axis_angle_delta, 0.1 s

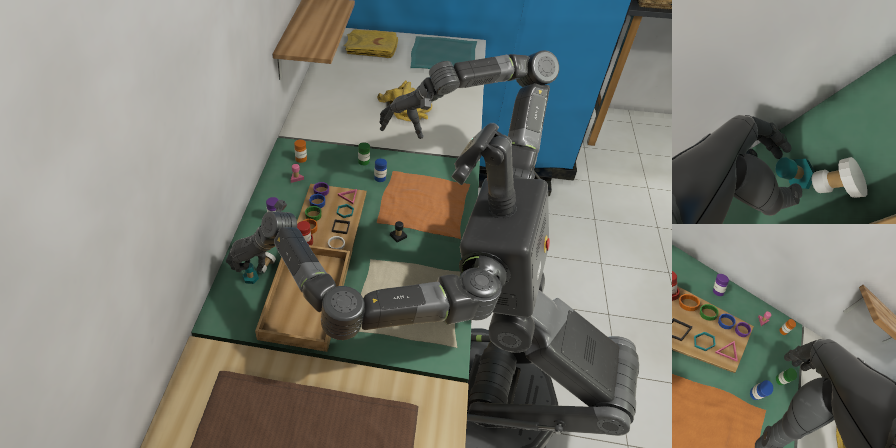R 434 -256 249, 0 0 -100, 100 0 0, 96, tips 15 -12 123, 21 106 124, 4 106 125, -13 107 122, -28 104 102. L 700 250 49, 0 0 -100, -97 -26 0, 41, tips 15 -19 124, 24 -75 125, 6 -75 125, -10 -40 66, -22 -39 60. Base. Camera 33 1166 1327, 28 -65 -71, -92 -39 -1

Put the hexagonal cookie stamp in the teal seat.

right rotation: -0.10 -0.97 -0.24 0.1
left gripper: 3.2; thumb: 0.0 -0.5 0.0; index: 0.0 0.4 0.0; middle: 0.0 0.4 0.0; ring: 0.0 0.0 0.0; little: 0.0 0.0 0.0
